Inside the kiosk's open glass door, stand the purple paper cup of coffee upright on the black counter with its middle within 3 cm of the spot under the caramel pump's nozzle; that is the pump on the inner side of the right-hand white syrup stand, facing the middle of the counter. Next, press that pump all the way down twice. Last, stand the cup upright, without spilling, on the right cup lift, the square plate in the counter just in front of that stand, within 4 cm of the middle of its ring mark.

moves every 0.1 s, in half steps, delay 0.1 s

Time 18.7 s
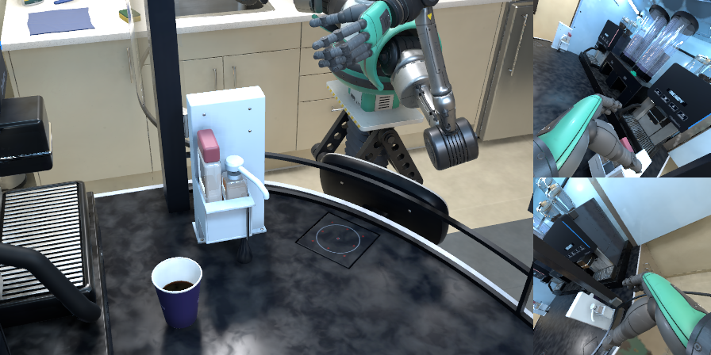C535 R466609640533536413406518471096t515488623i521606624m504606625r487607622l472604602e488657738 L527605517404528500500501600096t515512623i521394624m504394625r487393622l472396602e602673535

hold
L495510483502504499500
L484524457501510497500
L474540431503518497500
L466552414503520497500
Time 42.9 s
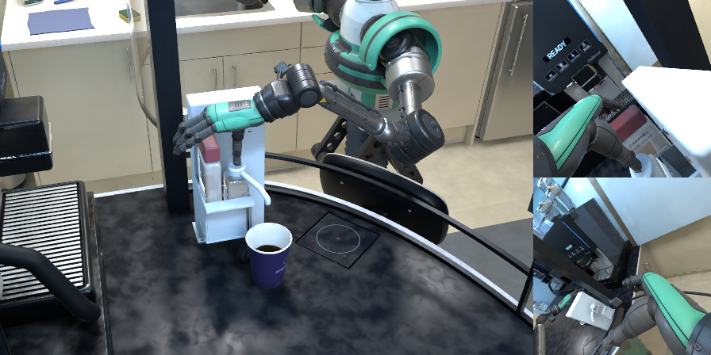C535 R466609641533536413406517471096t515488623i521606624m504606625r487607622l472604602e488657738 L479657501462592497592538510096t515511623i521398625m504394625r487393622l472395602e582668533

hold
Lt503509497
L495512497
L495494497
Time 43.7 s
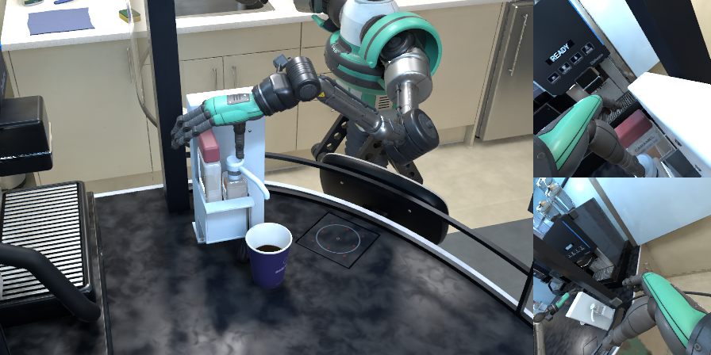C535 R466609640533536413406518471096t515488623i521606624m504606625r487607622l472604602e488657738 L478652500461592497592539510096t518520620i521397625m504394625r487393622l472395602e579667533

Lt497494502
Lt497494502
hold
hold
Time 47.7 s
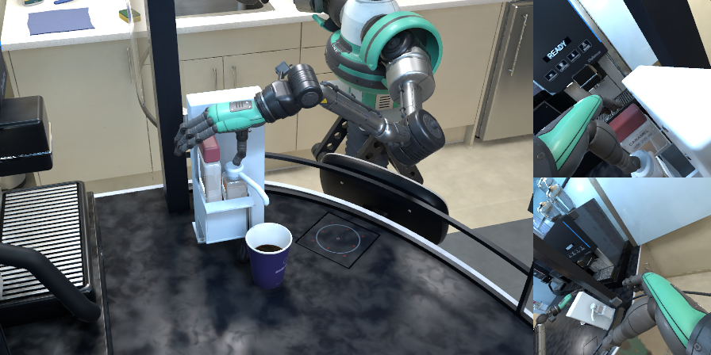C535 R467609641533536413406517471096t515488623i521606624m504606625r487607622l472604602e488657738 L479657501462592497592538510096t515507622i521396625m504394625r487393622l472395602e582669533

hold
hold
Lt504502500
hold
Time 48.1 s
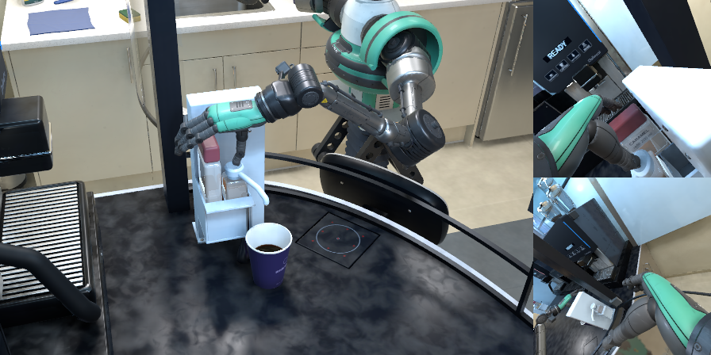C535 R467609641533536413406517471096t515488623i521606624m504606625r487607622l472604602e488657738 L479657501462592497592538510096t515506624i521396625m504394625r487393622l472395602e582669533

hold
hold
hold
L489502497
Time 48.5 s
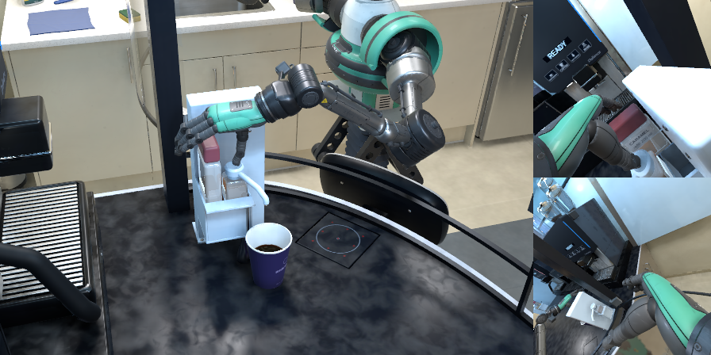C535 R467609641533536413406517471096t515488623i521606624m504606625r487607622l472604602e488657738 L479657501462592497592538510096t516506623i521396625m504394625r487393622l472395602e582669533

L489480497t505502499
L496464495501498504500
L507464489501494502500t502500500
L534472481501488497500t498502500
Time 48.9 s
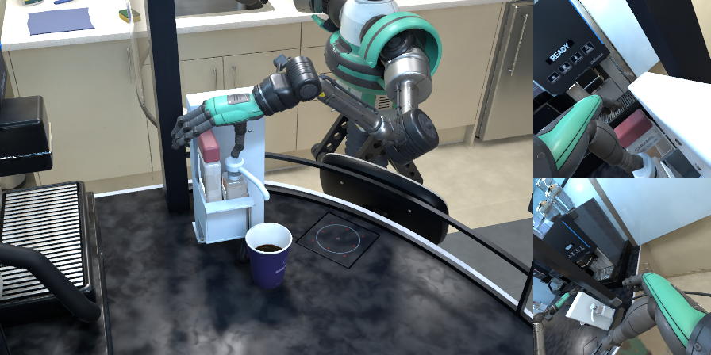C535 R466609640533536413406518471096t515488623i521606624m504606625r487607622l472604602e488657738 L479652500462592497592538511096t520509623i521396625m504394625r487393622l472395602e579667533

L557484469504480492500t496503500
L577494459507472489500t496503500
L585500452510468486500
L585506450512468484500
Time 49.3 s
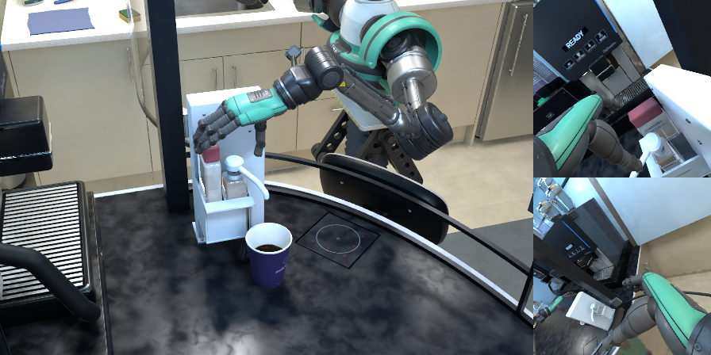C535 R466609640533536413406517471096t515488623i521606624m504606625r487607622l472604602e488656738 L494650492469595496590531530096t516512623i521396625m504394625r487393622l472395602e589662532

L580516454514468483500e566454502
L569526459519468486500e565444507
L559534462521470487500e554446510
L546550466526474490500e539454511
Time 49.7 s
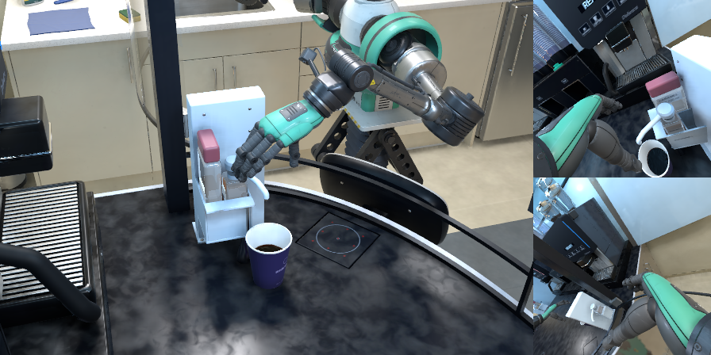C535 R466609640533536413406518471096t515488623i521606624m504606625r487607622l472604602e488657738 L509655483480598502583516553096t515512623i521396625m504394625r487393622l472395602e602652533

L533568473530476495500e533464511
L519586481530480501500
L508596491527484504500
L499588498523488505500
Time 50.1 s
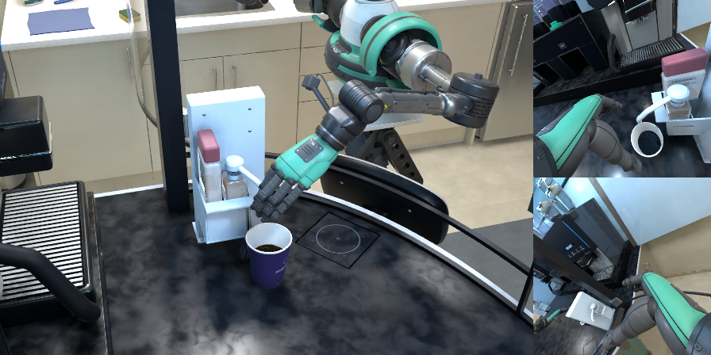C535 R466609640533536413406518471096t515488623i521606624m504606625r487607622l472604602e488657738 L513672480479596520575503566096t515512623i521396625m504394625r487393622l472395602e607646535

L495570506517492507500
L495540506
hold
hold
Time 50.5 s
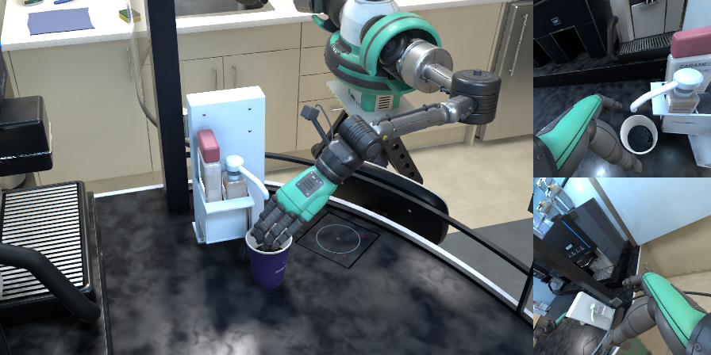C535 R466609640533536413406518471096t515488623i521606624m504606625r487607622l472604602e488657738 L512681480475593526572500569096t515512623i521396625m504394625r487393622l472395602e609645535

hold
L500500500
hold
hold
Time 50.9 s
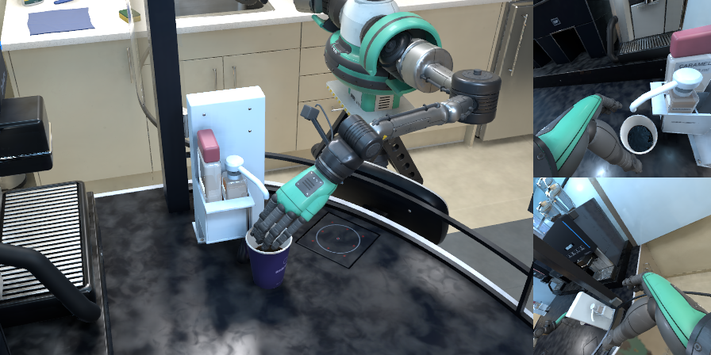C535 R466609640533536413406518471096t515488623i521606624m504606625r487607622l472604602e488657738 L512681480475593526572500569096t515512623i521396625m504394625r487393622l472395602e609645535

hold
hold
hold
hold
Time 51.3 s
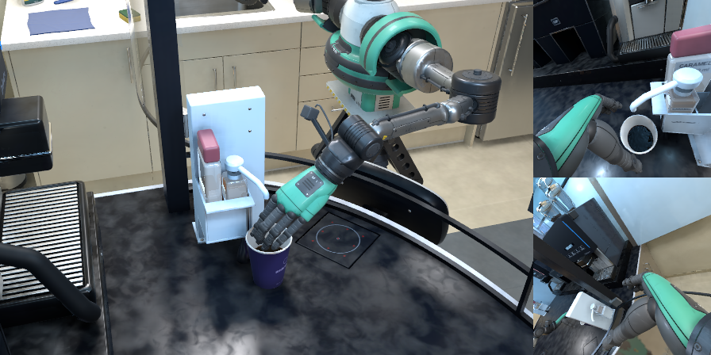C535 R466609640533536413406518471096t515488623i521606624m504606625r487607622l472604602e488657738 L512681480475593526572500569096t515512623i521396625m504394625r487393622l472395602e609645535

hold
hold
hold
hold
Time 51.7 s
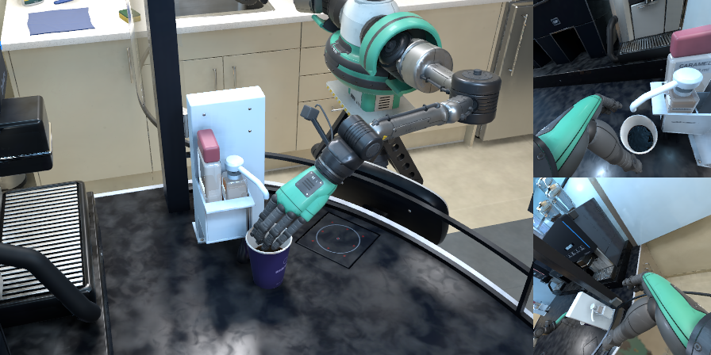C535 R466609640533536413406518471096t515488623i521606624m504606625r487607622l472604602e488657738 L512681480475593526572500569096t515512623i521396625m504394625r487393622l472395602e609645535

hold
hold
hold
hold
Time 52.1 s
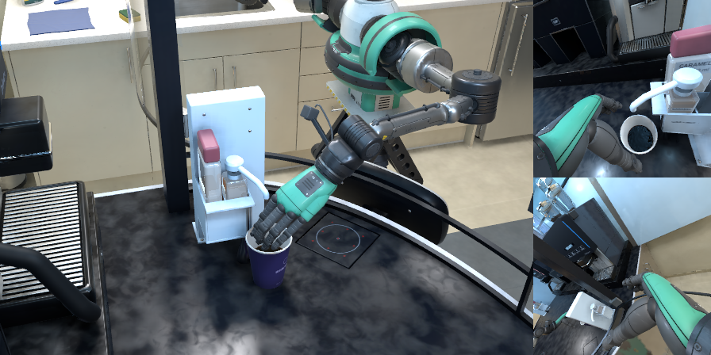C535 R466609640533536413406518471096t515488623i521606624m504606625r487607622l472604602e488657738 L512681480475593526572500569096t515512623i521396625m504394625r487393622l472395602e609645535

hold
hold
hold
hold
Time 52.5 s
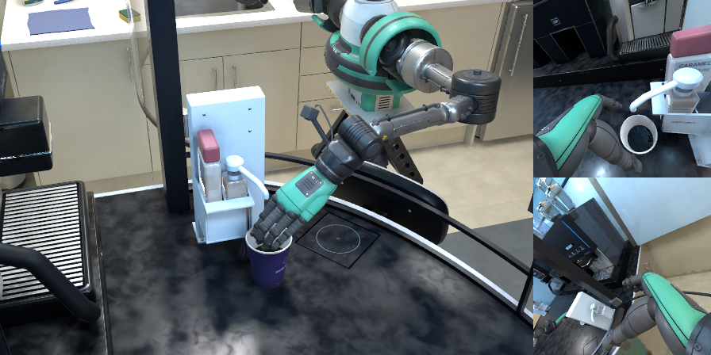C535 R466609640533536413406518471096t515488623i521606624m504606625r487607622l472604602e488657738 L512681480475593526572500569096t515512623i521396625m504394625r487393622l472395602e609645535

hold
hold
hold
hold
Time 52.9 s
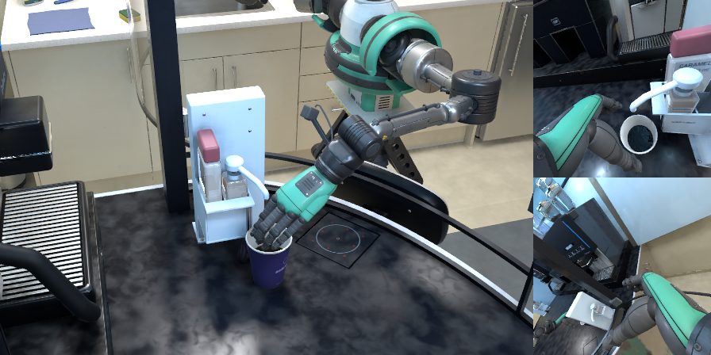C535 R466609640533536413406518471096t515488623i521606624m504606625r487607622l472604602e488657738 L512681480475593526572500569096t515512623i521396625m504394625r487393622l472395602e609645535

hold
L493520504503500503500
L487540511506500506500
L485552513509500508500
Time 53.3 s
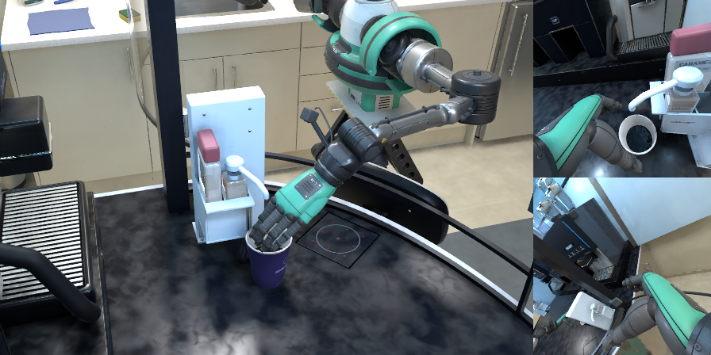C535 R466609640533536413406517471096t515488623i521606624m504606625r487607622l472604602e488657738 L511685482473592528572500569096t515512623i521396625m504394625r487393622l472395602e609646535

L487550512509498508500
L488548514508498506500
L488544514506500506500
L489536512504500505500
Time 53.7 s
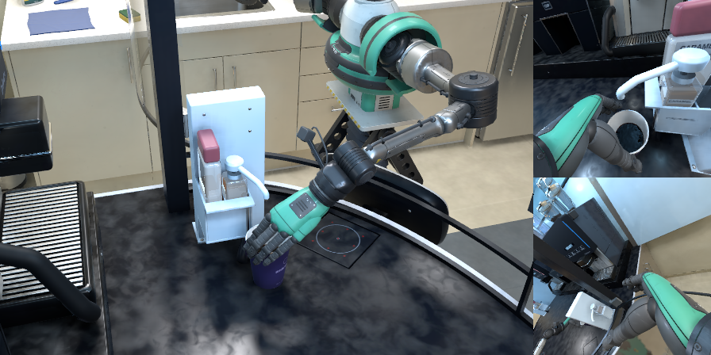C535 R466609640533536413406518471096t515488623i521606624m504606625r487607622l472604602e488657738 L508695484469589533572500569096t515512623i521396625m504394625r487393622l472395602e608647535

L492526509503498503500
L495514506
hold
hold
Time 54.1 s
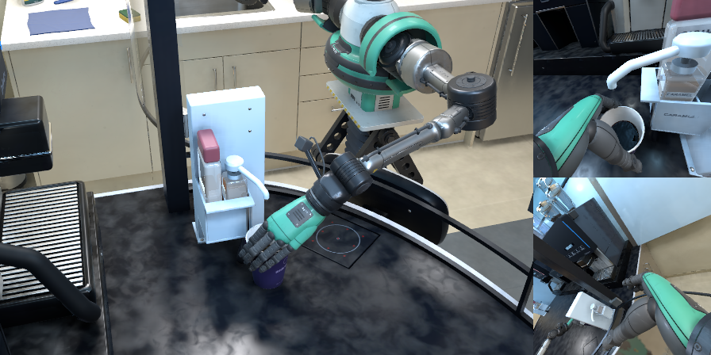C535 R466609640533536413406518471096t515488623i521606624m504606625r487607622l472604602e488657738 L507699485467588534571500570096t515512623i521395625m504394625r487393622l472395602e608648535

Li500498499
hold
hold
hold
